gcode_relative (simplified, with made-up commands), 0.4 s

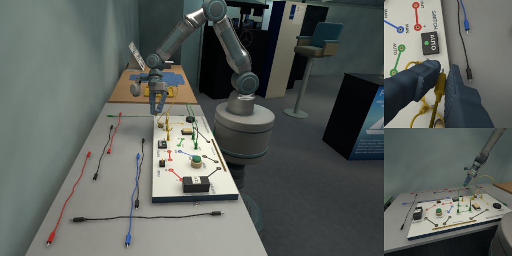R 449 305 164, -14 47 -87, 98 -3 -18, 12. Base. Camera 56 1347 629, 17 -88 -44, -97 -22 7

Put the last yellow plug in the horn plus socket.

G91 G1 X-42.4 Y-85.6 Z-3.0 A-23.3 B-6.1 C0.3 S8.4
